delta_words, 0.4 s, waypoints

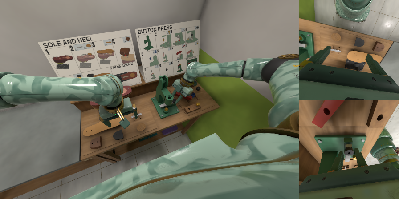R 161 526 379, -34 91 -24, 59 0 -81, 35. L -121 420 189, 0 100 0, -94 0 -35, 110. Base. Camera 601, 0 81 59, 100 0 0

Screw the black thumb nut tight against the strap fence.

R left 1 ccw 44 L right 0 B500500500
